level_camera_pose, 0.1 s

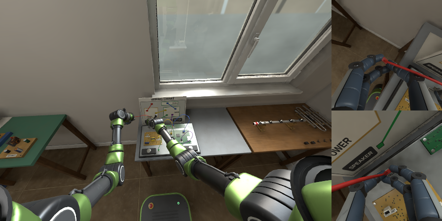R -111 852 577, 6 93 37, 90 11 -43, 0, tips 0 -8 144, 12 13 145, -12 -5 141. L -318 773 564, -28 91 31, 86 9 50, 0, tips 0 7 142, 12 -14 148, -12 4 141. Base. Camera 1668, 0 74 67, 100 0 0
R472713394506593537590511457000t500500500i500500500m500500500 L420693391472591531586509550000t500500500i500500500m500500500 B500500500

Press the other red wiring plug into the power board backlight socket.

R473716394506593536590511457000t500528482i500473488m500491494 Lt500476485i500529486m500511493
